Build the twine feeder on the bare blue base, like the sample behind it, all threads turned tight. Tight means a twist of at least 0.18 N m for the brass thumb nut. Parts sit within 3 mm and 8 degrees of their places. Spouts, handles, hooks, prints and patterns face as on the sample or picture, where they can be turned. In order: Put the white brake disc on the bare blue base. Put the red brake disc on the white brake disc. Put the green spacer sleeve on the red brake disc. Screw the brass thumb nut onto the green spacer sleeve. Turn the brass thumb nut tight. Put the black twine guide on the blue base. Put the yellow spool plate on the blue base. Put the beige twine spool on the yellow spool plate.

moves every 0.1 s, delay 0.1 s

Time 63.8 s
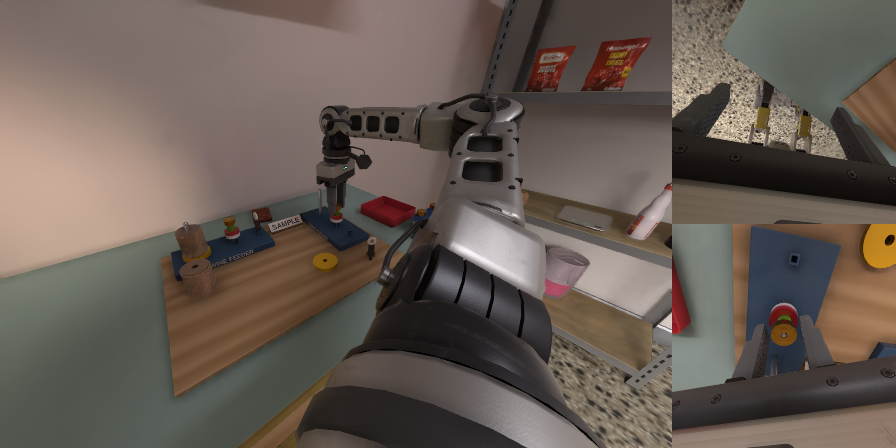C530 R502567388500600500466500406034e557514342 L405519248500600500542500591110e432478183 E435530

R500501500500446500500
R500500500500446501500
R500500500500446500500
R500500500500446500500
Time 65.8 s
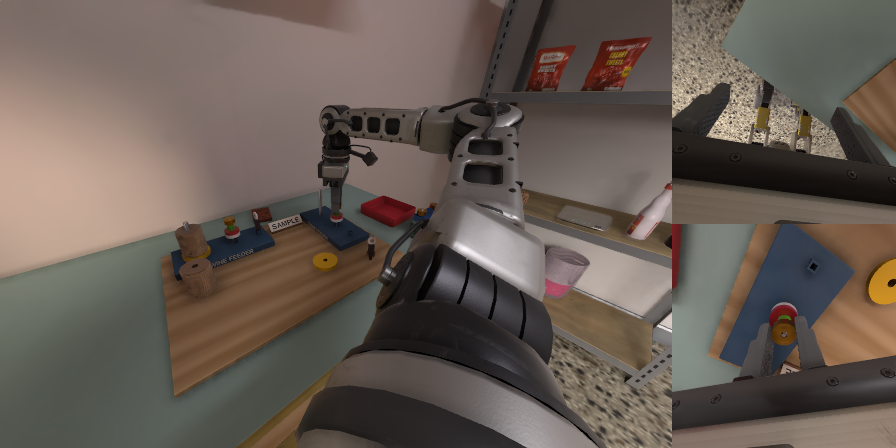C530 R501567388500600500464500407024e557513342 L405519248500600500542500591110e432478183 E435530

R500502500500554500500
R500502500499554500500
R500502500500554500500
R500502500500554500500e498492498
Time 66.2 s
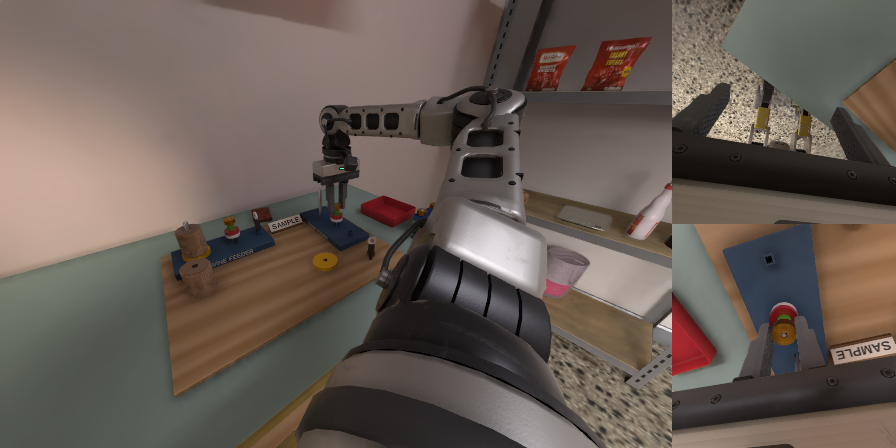C530 R501567388500600500412500452024e556510341 L405519248500600500542500591110e432478183 E435530

R500502500500554501500
R500502500500554501500
R500502500500554500500
R500502500500553500500
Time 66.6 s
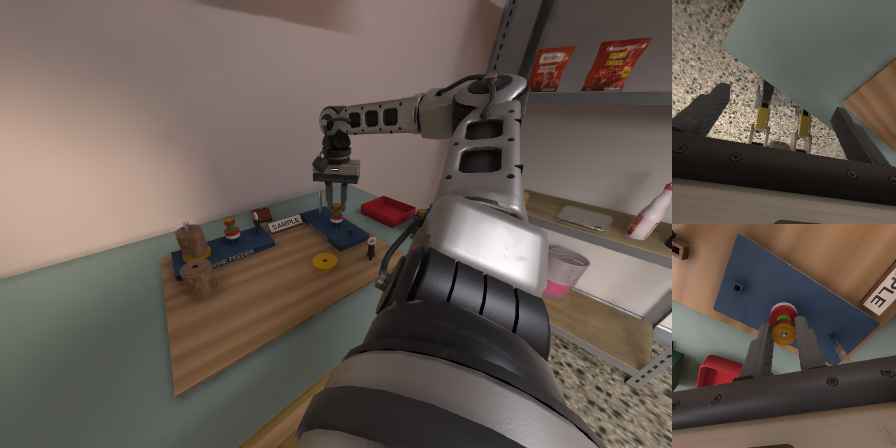C530 R501568388500600500408500538024e554504339 L405519248500600500542500591110e432478183 E435530

R500502500500546501500
R500502500500538501500
R500502500500535500500
R500502500500535500500
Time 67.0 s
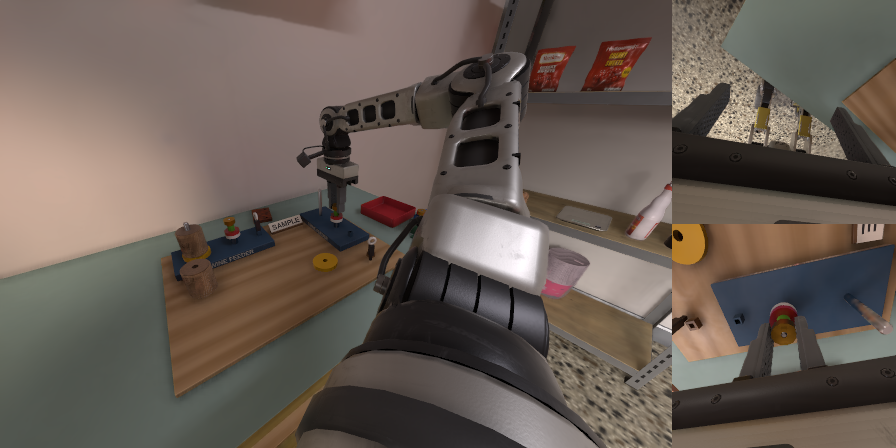C530 R501568388500600500449500586024e552500338 L405519248500600500542500591110e432478183 E435530

R500502500500535500500
R500502500500535500500
R500502500500535501500
R500502500500530501510
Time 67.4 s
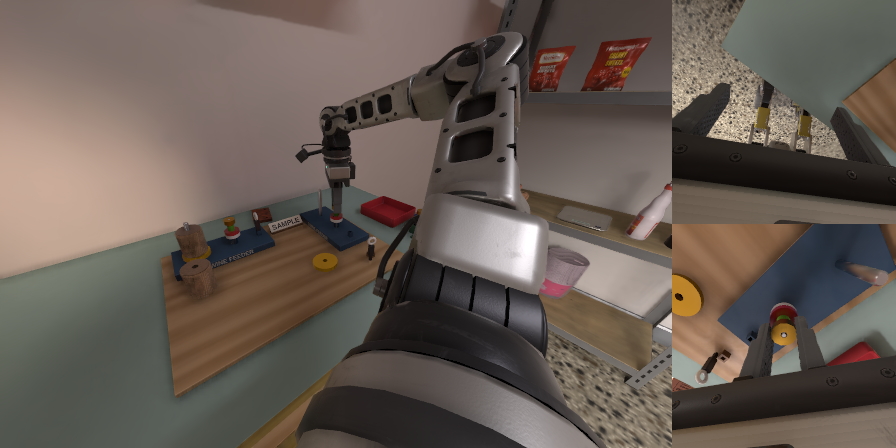C530 R501568388500600500499500600024e549496336 L405519248500600500542500591110e432478183 E435530

R500501500500506500500
R500500500500480500500
R500499500500461500500
R500500500500451500500
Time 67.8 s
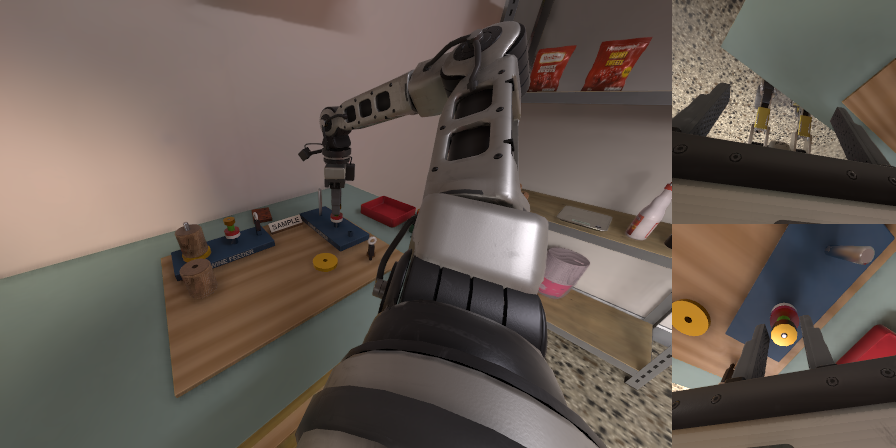C530 R501568388500600500503500600034e549496336 L405519248500600500542500591110e432478183 E435530

R500500501500447500500
R500500500500446500500
R500500500500446500500
R500500500500446500500
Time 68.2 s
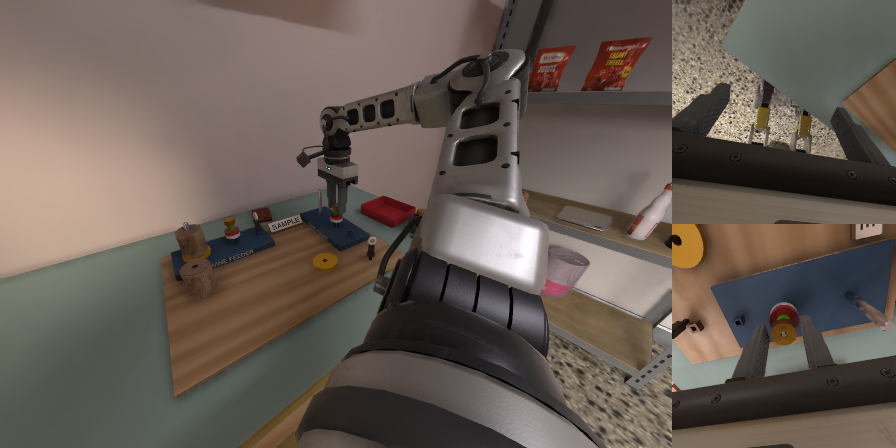C530 R501568388500600500427500568034e553503339 L405519248500600500542500591110e432478183 E435530

R500500500500447500500
R500500500500447500500
R500500500500446500500
R500500500500446501500
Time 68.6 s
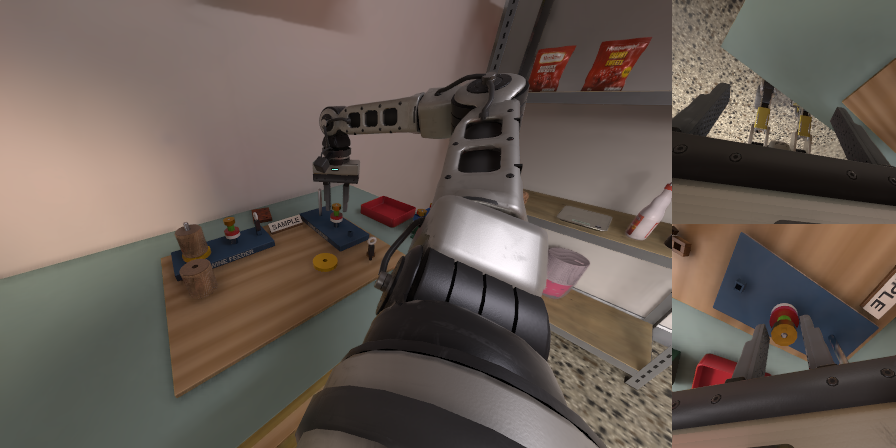C530 R502568388500600500400500506034e555507340 L405519248500600500542500591110e432478183 E435530

R500500500500446500500
R500500500501446500500
R500500500500446500500
R500501500500447500500
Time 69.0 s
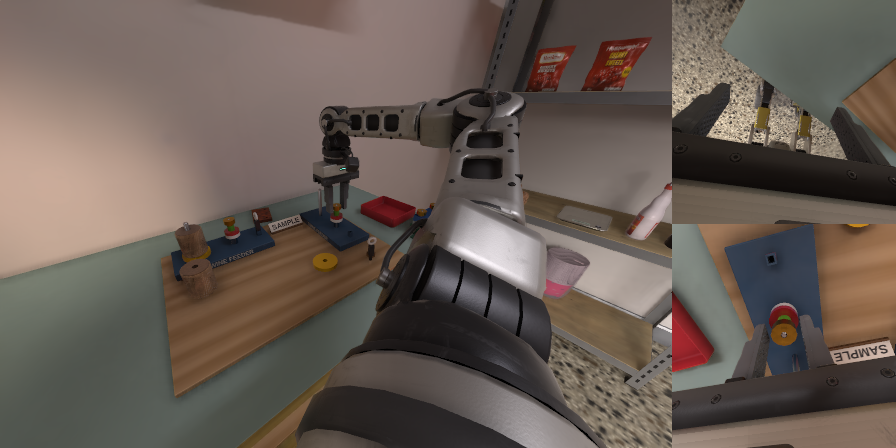C530 R502568388500600500433500426034e557513342 L405519248500600500542500591110e432478183 E435530

R500500500500447500500
R500500500500446500500
R500500500500446500500
R500500500500446500500
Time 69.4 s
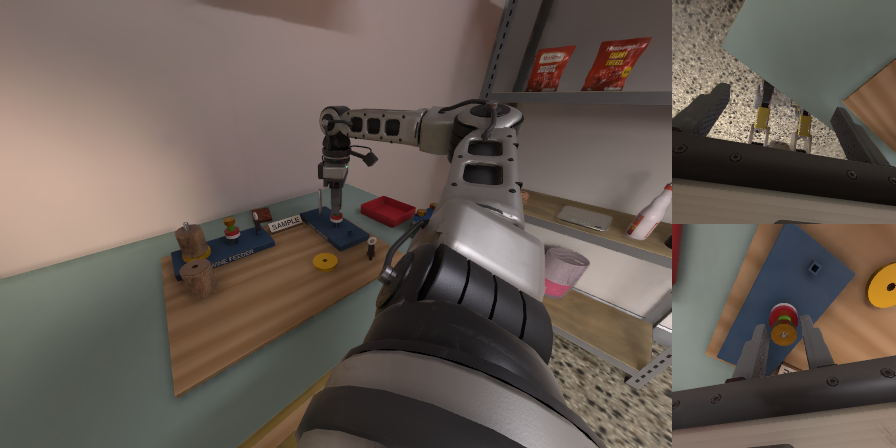C530 R502568388500600500506500400034e557516342 L405519248500600500542500591110e432478183 E435530

R500500500500446500500
R500500500500446500500
R500500500500447500500
R500500500500448500500
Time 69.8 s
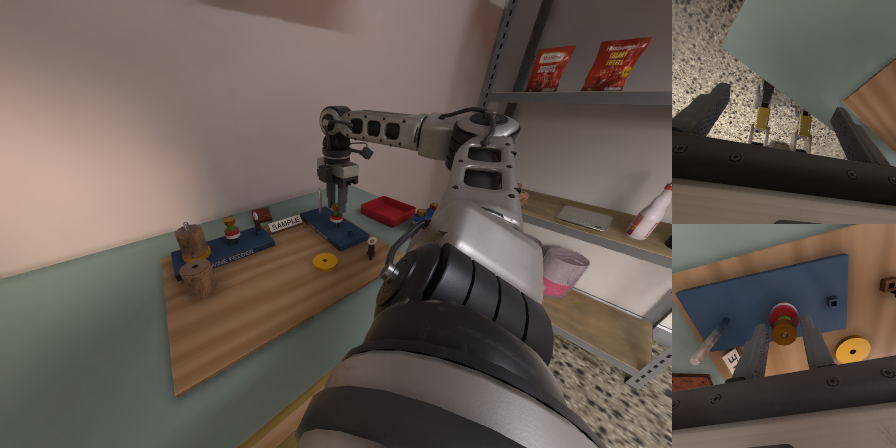C530 R502568388500600500568500427034e558518343 L405519248500600500542500591110e432478183 E435530

R500500500500454500500
R500500500500464500500
R500500500500480500500
R500501500500493500500
